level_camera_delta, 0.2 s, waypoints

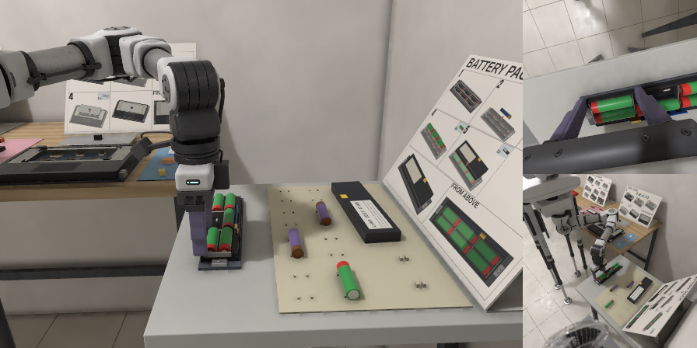R -96 309 565, 0 100 0, -2 0 100, 75. Camera 340, -1 35 93, 100 2 0

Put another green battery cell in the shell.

R500500500500500500503
